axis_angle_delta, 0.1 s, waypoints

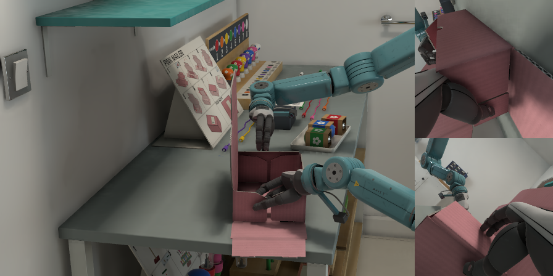R 530 -94 93, -4 62 -78, -6 78 62, 62, tips 15 8 124, 21 85 125, 4 85 125. L 516 132 44, 85 20 -48, -23 97 -1, 0, tips 15 -40 124, 20 -53 124, 4 -54 125. Base. Camera 331 1531 653, 20 -93 -30, -98 -20 -3

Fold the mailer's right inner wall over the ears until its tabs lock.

right position: 0.0 0.2 -0.4; rotation: -1.00 -0.04 -0.03 3.1; gripper: 6.2; thumb: 0.0 0.0 0.0; index: 0.0 0.0 0.1; middle: 0.0 0.0 0.0
left position: -0.1 0.2 -1.1; rotation: 0.20 0.94 0.26 0.7; gripper: 0.1; thumb: 0.8 -1.8 -0.7; index: 0.0 0.8 -0.3; middle: 0.0 0.5 -0.2
base: 0.0 0.0 0.0
